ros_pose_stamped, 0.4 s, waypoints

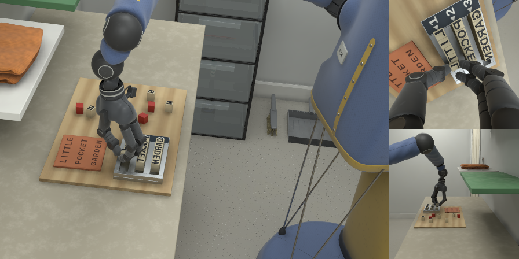R 773 60 64, -15 5 -99, -68 72 13, 12, tips 0 -18 176, 15 20 178, -15 14 176. Base. Camera 955 1358 1148, -22 -76 -61, -97 21 9
pose: {position: {x: 0.7726, y: 0.0600, z: 0.0636}, orientation: {x: 0.370, y: -0.926, z: -0.049, w: 0.059}}
gripper: {position: 0.0121}
thumb: {thumb_x: 0.0000, thumb_y: -0.0175, thumb_z: 0.1764}
index: {index_x: 0.0152, index_y: 0.0197, index_z: 0.1775}
middle: {middle_x: -0.0152, middle_y: 0.0144, middle_z: 0.1759}
base: {forward: 0.0000, left: 0.0000, turn_left: 0.000}

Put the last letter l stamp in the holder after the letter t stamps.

pose: {position: {x: 0.7698, y: 0.0600, z: 0.0618}, orientation: {x: 0.371, y: -0.927, z: -0.039, w: 0.044}}
gripper: {position: 0.0003}
thumb: {thumb_x: 0.0000, thumb_y: -0.0121, thumb_z: 0.1745}
index: {index_x: 0.0152, index_y: 0.0104, index_z: 0.1742}
middle: {middle_x: -0.0152, middle_y: 0.0139, middle_z: 0.1758}
